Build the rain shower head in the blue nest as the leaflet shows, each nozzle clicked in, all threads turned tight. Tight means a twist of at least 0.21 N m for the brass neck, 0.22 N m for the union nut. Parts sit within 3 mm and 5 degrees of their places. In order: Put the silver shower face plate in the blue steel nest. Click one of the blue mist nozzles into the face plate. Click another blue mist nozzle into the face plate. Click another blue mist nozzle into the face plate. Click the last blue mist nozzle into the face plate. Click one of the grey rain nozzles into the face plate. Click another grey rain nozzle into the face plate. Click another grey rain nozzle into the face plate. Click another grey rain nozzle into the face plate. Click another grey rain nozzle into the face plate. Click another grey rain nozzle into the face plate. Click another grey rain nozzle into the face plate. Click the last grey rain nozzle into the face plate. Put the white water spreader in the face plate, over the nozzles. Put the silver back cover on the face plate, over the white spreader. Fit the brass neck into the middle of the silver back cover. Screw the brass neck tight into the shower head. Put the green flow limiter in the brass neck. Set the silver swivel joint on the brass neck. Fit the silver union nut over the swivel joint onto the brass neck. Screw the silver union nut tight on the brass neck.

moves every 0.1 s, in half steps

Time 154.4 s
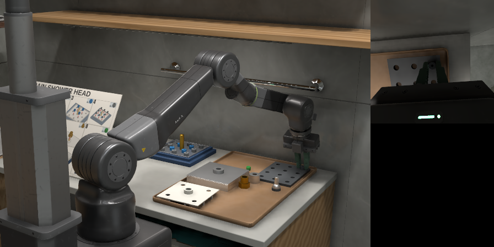C516 R599667697516595526585500447016e520570634

R497486499
R496472500
R485462506
R470460515
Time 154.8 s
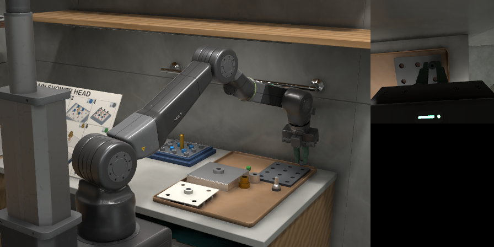C516 R598662697516595526585500447016e518567634

R445466530
R424470541
R411476547
R406480549
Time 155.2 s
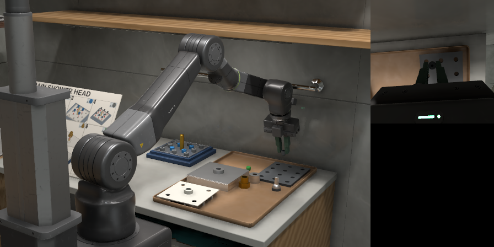C516 R581655707517595526585500447016e509559637

R407484551
R407486551
R407488551
R407490551
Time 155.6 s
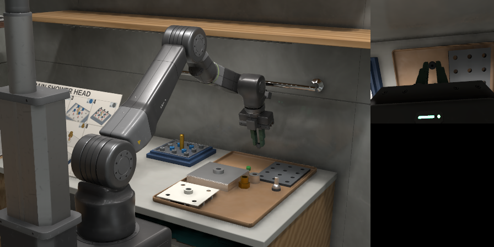C516 R561653718517595526585500447016e497554641

R407492551
R407492551
R407494551
R407494551
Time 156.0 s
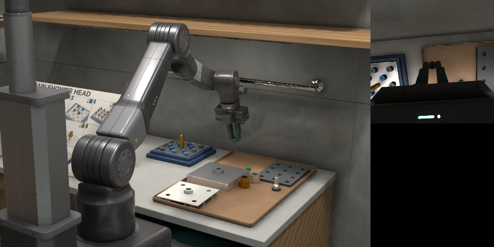C516 R544652728517595526585499447016e486553646

R406496549
R406496549
R408496550
R408498550
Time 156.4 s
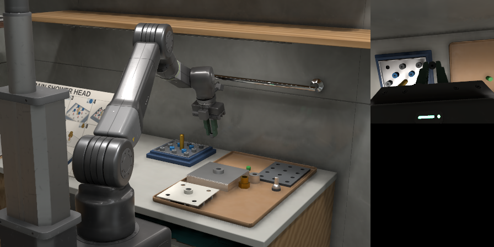C516 R524651739517595526585499447016e475554650

R408502550
R407504551
R408508550
R411516547
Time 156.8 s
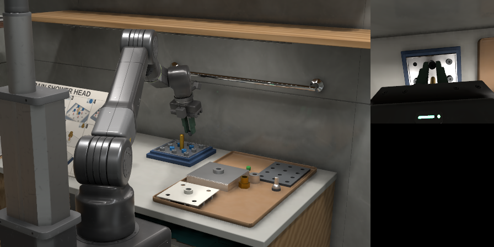C516 R501653752517595525585499447016e465559656

R426524540
R445530530
R471532514
R490528502
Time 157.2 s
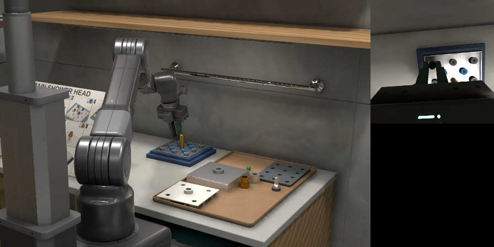C516 R491660758517595526585499447016e458566661

R499516498
R501504497
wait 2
R501496497
hold
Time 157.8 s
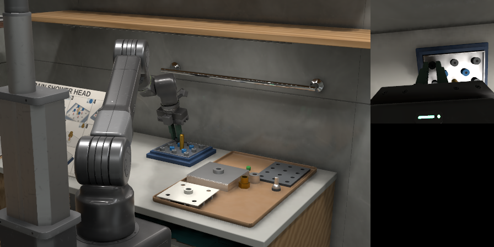C516 R491661758516595526585500447016e458567661

R503496497
hold
R503496497
hold
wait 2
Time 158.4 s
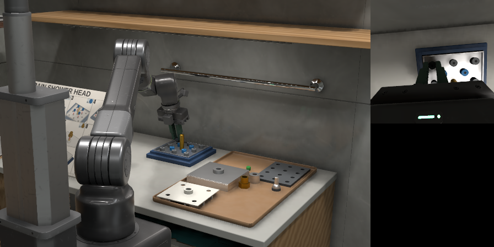C516 R492661757516595526585500447016e459566661

R501502497
R501506497
R501506497
R501506497
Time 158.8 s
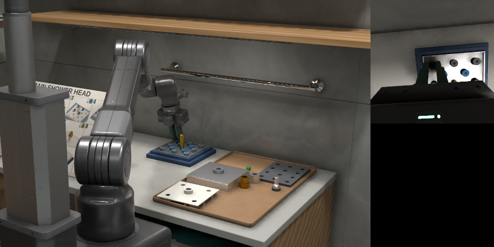C516 R492662757516595526585500447016e459567661

R501510497
R501512497
R501516497
R502518499
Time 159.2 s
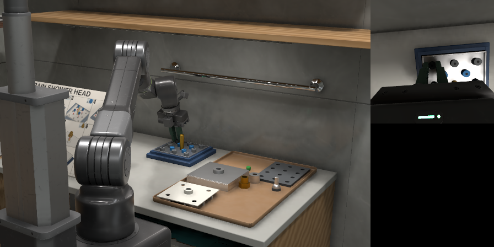C516 R492663757517595526585500447016e459568662

hold
hold
R501502497
R498496496
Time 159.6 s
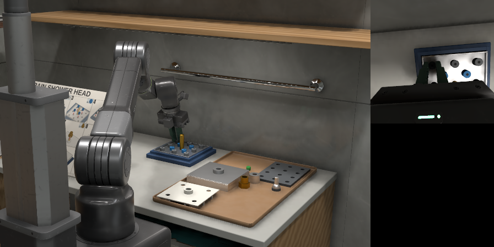C516 R492664757517595526585500447016e459568662

hold
hold
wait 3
R498494496
hold
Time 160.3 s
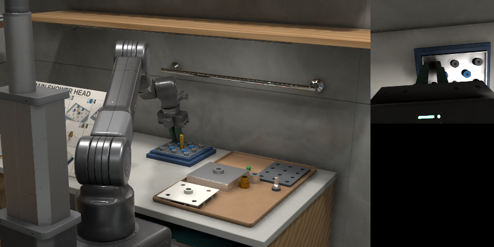C516 R492664757517595526585499447016e459568662

hold
hold
R498496496500500500510
R498496496500500500506
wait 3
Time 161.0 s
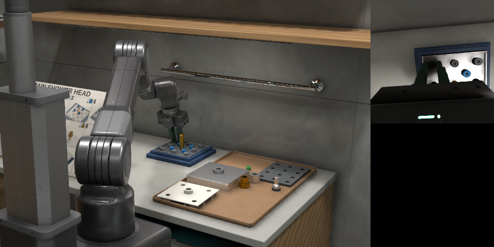C516 R491664757517595526585499447022e458567662

hold
R501490497
R501478497
R501458497
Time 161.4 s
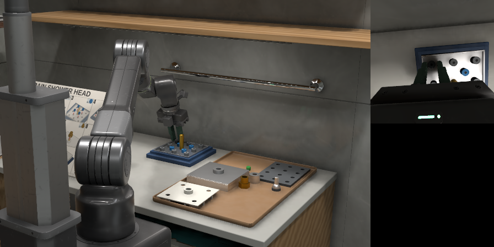C516 R491662757517595526585499447022e458566661

R501440497
R501432487
R503438466
R507450440500500500521
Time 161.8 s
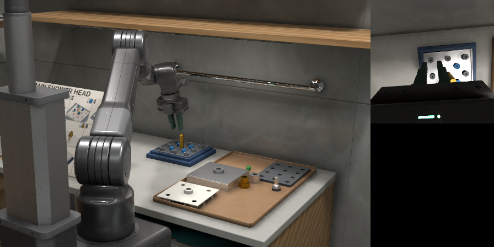C516 R491649754517595526585499447022e458558656

R511464415
R510476398
R511486393
R510494391498498501500
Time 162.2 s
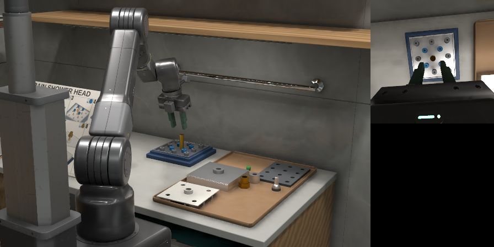C516 R494643735517595526585500447044e459541643

R510500391495498504500
R510502391492500506500
R510504391490500507500
R509506389490500507500
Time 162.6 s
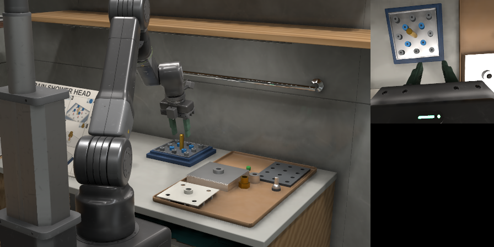C516 R496644711513597522585500448043e461530631

R509508389489498505500
R507510390489498505500
R510510391490500507500
R510510391490500507500
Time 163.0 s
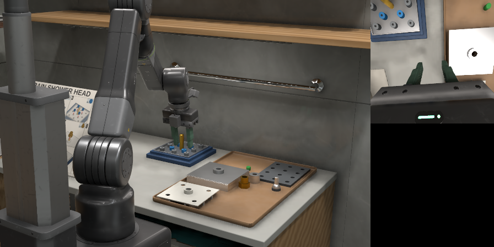C516 R498646688509598515586500449043e463523621

R510512391489498505500
R508514392489498505500
R508514392490500507500
R510518391490500507500
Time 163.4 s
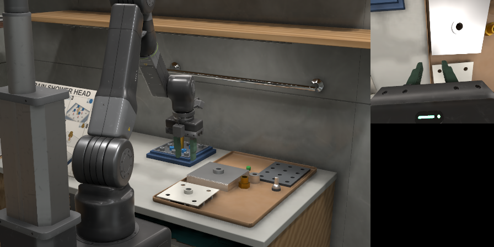C516 R500649665505600508586500450043e465519612

R508520392489500505500
R507524399491500504500
R508528412493500503500
R506530432493500503500
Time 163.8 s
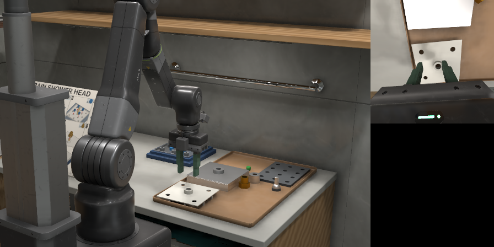C516 R502655644501600502586500450043e468517607

R502528460
R501520482
hold
R499502498
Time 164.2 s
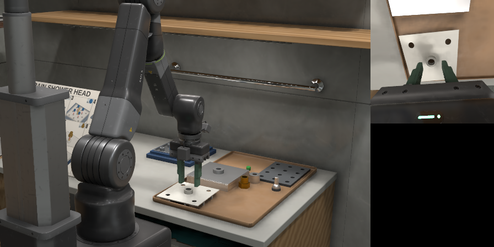C516 R502659638500600500586500450043e471518609

hold
hold
R499498498
hold
R500500500
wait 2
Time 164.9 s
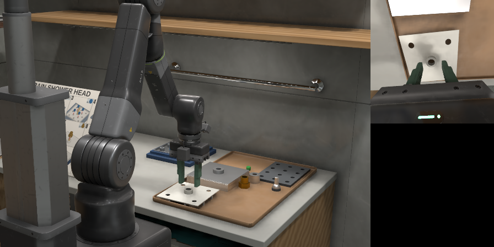C516 R502659639500600500586500450043e471518609

hold
R497510499
R496520502
R496522502
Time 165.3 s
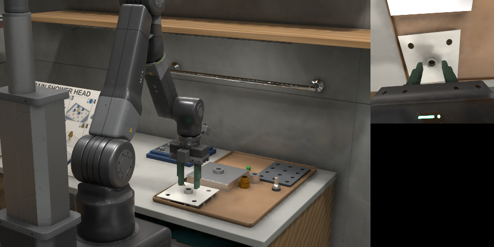C516 R502662639500600500586500450043e471520612

R497518499
R499516498
R499512498
R499506498
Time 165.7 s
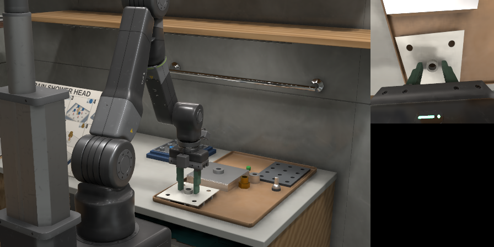C516 R502665639500600500586500450043e473522615

R499502498
hold
R499498498500500500460
R499498498500500500460
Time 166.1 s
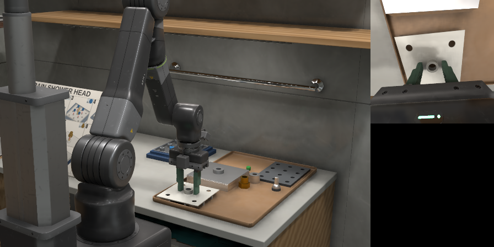C516 R502666639500600500586500450043e473522615

R499498498500500500460
R500500500500500500464
hold
hold
R500492500
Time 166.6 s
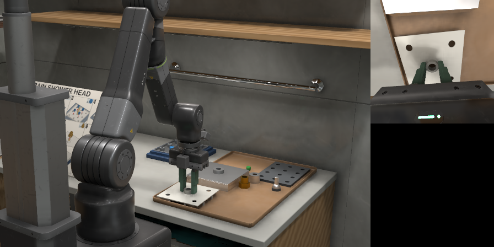C516 R502666639500600500586500450027e473522615

R500478500
R497462514
R497450538
R496448567
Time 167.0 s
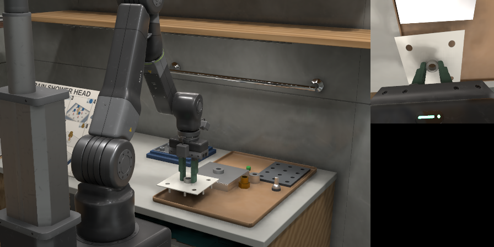C516 R501657645500600500586500450027e470519611

R494454587
R492460599
R492466603
R493470605
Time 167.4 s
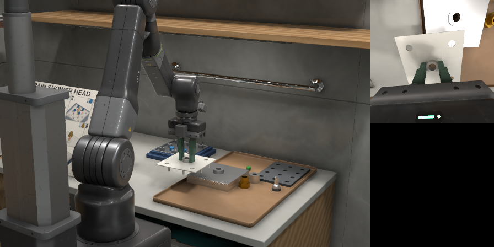C516 R500650664500600499586499450027e466520614

R493474605
R495476605
R493476605500502500500
R493478605
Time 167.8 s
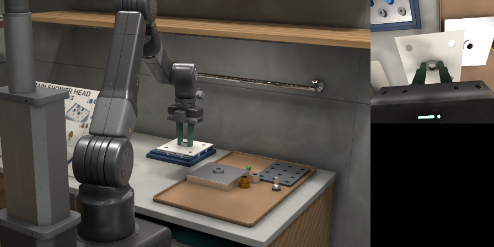C516 R499644690500600499586499449027e466526624

R493480605503502501500
R493482605503502501500
R493482605502502499500
R494486607502502499500
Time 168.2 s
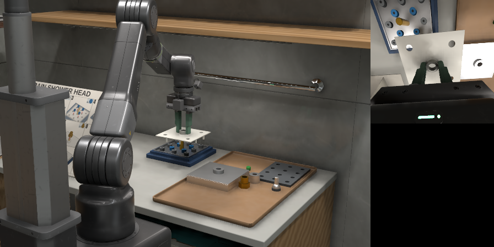C516 R497640713500600499585499448027e465535637

R494488607
R494494603500502500500
R495502596
R496514576
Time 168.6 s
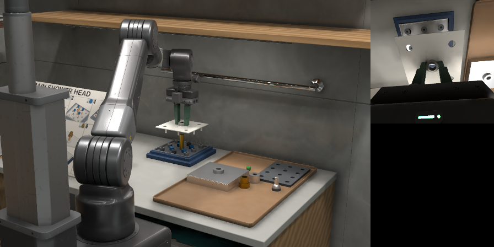C516 R496640735500600499585499447027e465551651

R496526545503500501500
R498532520
R502534504
R502524499
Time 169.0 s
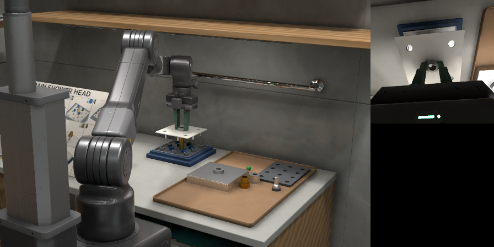C516 R495647739500600499585500447027e465559656

R501512497
hold
hold
R500496496500502500500
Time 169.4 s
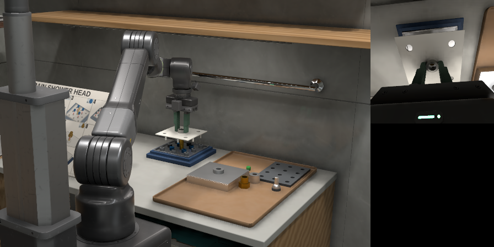C516 R495649739500600500585500447027e465560657

hold
hold
R501500497
R501504497500498500500
R501506497
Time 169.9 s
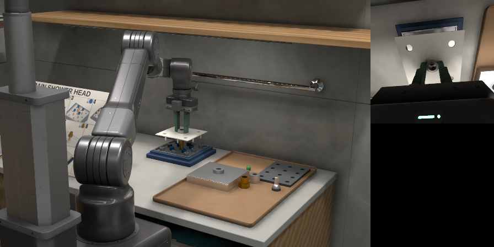C516 R495649739500600499584500446027e465560657

R501506497
R499508498
R499510498
hold
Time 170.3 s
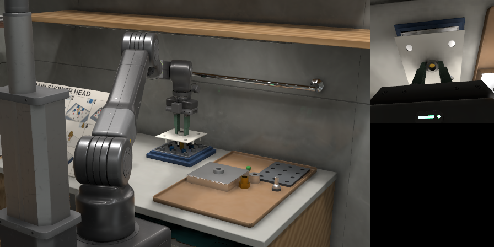C516 R496651740500600500585500447027e465561657

hold
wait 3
R502496495
hold
hold
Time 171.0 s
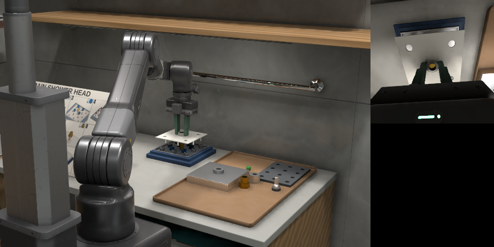C516 R496651739500600500585500447027e466561657

hold
R499514498
R499530498
R501540497
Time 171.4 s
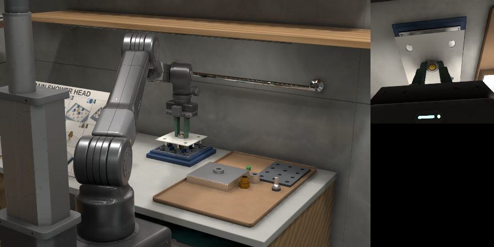C516 R496655739500600499585500447027e466563658

R500536496
R501524497
R501510497
R501502497
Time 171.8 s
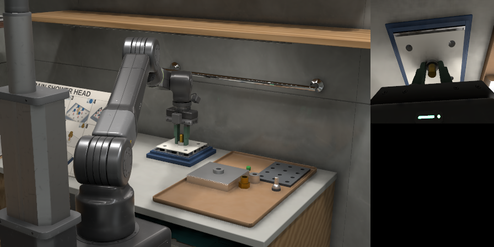C516 R496661739500600499585500447027e466565659

hold
hold
R498498496500500500510
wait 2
R501498497
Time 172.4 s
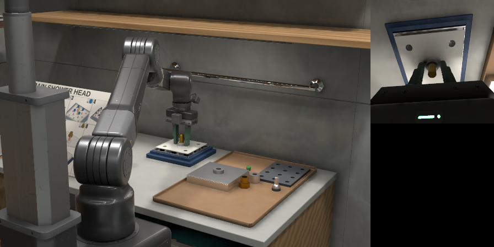C516 R495661739500600499585500447037e466565659

R501492497
R501478497
R501460497
R501444497
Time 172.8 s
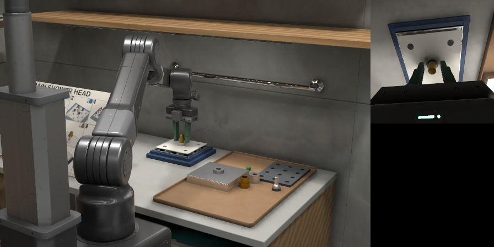C516 R496657739500600499585500447037e466563659

R504444489
R511454476
R522468454500500500514
R533480429
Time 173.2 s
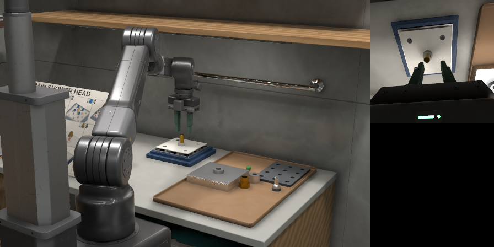C516 R498647734500600499585500447037e466555654

R543490412
R546496404
R545502402
R545504402
